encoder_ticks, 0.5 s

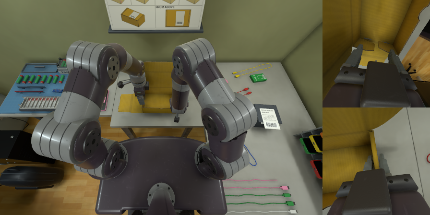R joints -27 29 35 120 36 -42 -10, 411 -107 829, 60 -14 -79, -2 -99 16, 21. L joints -13 6 55 83 0 35 -76, 407 107 881, 0 0 -100, -100 -2 0, 77. Torso joints 680. Base. Head 0 63. Camera 1 0 1536, 45 0 -89, 0 -100 0
1739,2382,2448,3418,2461,1575,1935,21,1899,2120,2679,2995,2051,2445,1186,77,680,0,0,2048,2049,2765

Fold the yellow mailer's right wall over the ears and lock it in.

1736,2403,2466,3404,2448,1544,1949,19,1899,2126,2686,2995,2049,2436,1189,77,678,0,0,2048,2050,2764
